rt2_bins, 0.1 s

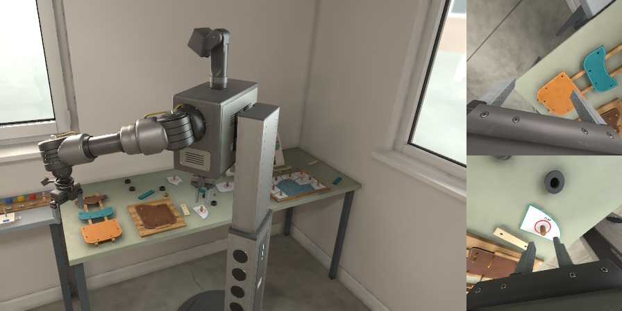R 200 -175 63, -6 29 -96, -98 -18 0, 36. L 577 259 132, 0 0 -100, 0 -100 0, 110. Base. Camera -482 1143 970, 34 -85 -41, -92 -39 5

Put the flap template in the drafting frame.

0 127 128 123 128 128 128 172 128 128 128 128 128 128 0 128 128 128
